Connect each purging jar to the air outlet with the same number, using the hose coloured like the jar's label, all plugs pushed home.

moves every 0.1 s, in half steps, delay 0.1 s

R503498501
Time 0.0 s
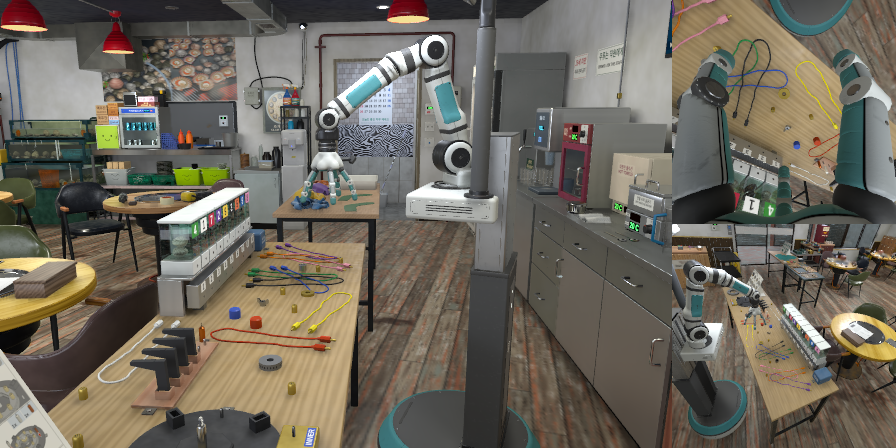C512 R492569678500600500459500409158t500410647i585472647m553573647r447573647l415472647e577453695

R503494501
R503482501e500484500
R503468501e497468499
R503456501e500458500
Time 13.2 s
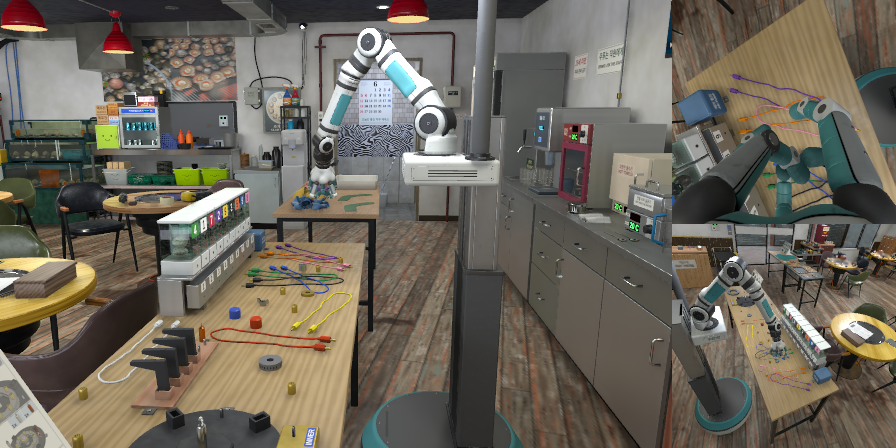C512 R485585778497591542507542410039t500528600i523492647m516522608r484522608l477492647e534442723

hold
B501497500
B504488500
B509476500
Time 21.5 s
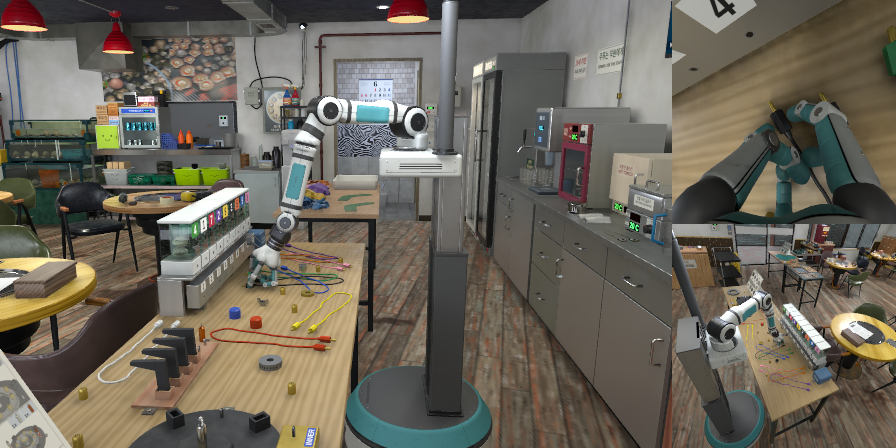C512 R425648688449586493585551513039t500528600i519493647m516522608r484522608l481493647e490500710

Ri500501500l500501500
Rl499502500
Ri501502500
R502496501l498502500
Rt500499499i501502501l498502501
R503496503
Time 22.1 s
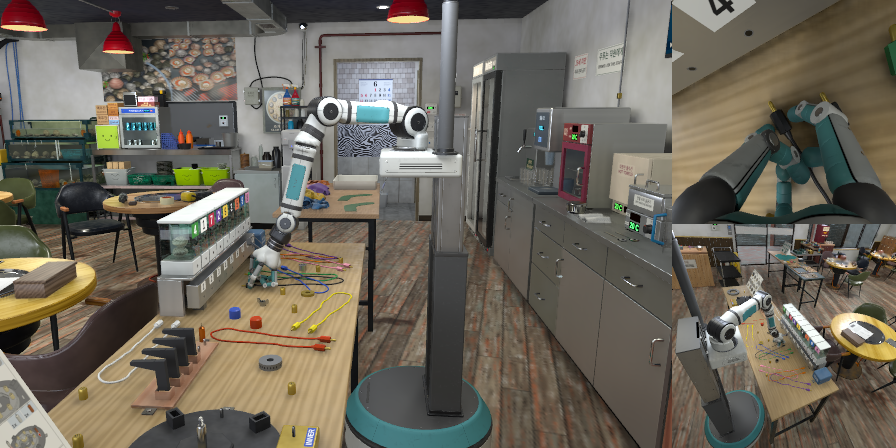C512 R425648688449586493585551513039t500528600i520495647m516522608r484522608l480495646e490499710

Ri500500501l499500501
Rt500500499i500499500l500498500
Ri500497499l502497500
Ri497499500l504499500
Rt500500501i494501497l506502497
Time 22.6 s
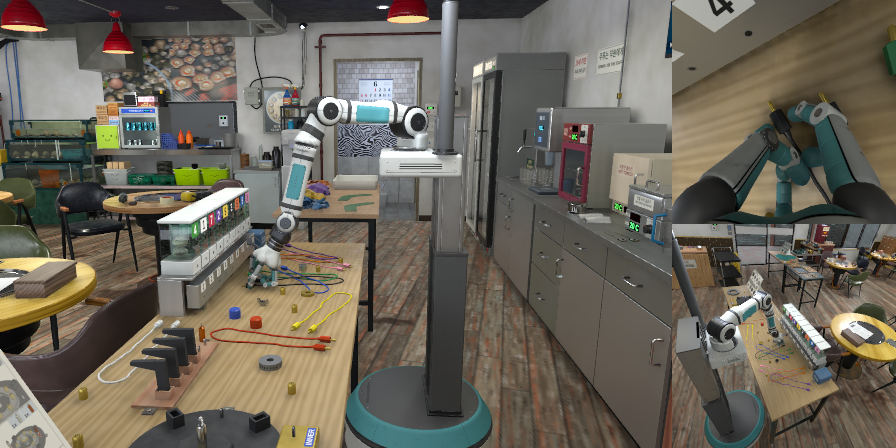C512 R425648688449586493585551513039t500528598i519493647m516522608r484522608l480493647e490499710

Rt500500502i494503497l506503497
Ri494503497l506503497
Ri494503497l506502497
Rt500500498i494502497l506502497
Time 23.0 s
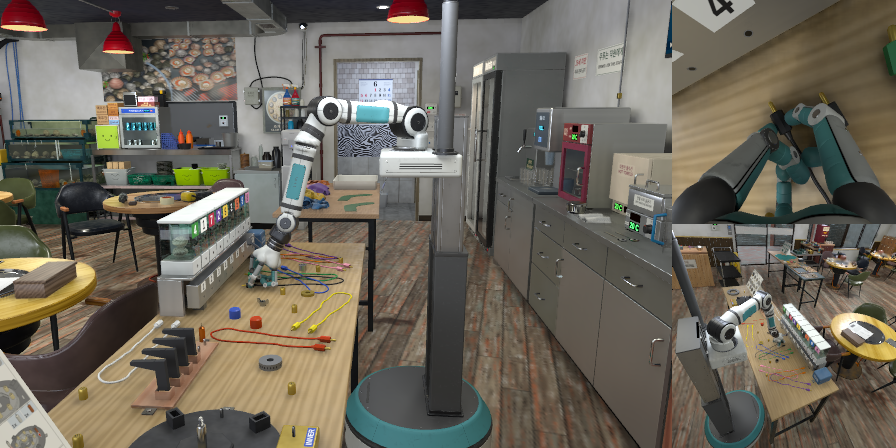C512 R425648688449586493585551513039t500527600i515496645m516522608r484522608l485495645e490499710

hold
hold
hold
hold
R502504501t500500502
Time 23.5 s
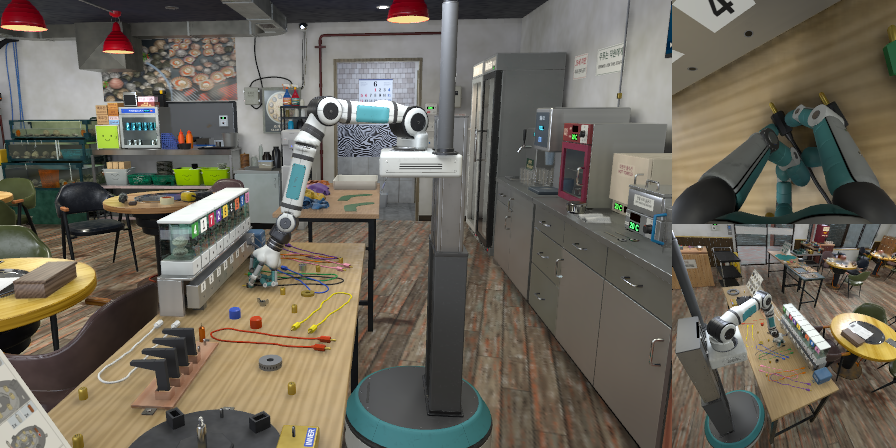C512 R425648688449586493585551513039t500528598i514496645m516522608r484522608l486496645e490499710

R502508501
R502506501
hold
hold
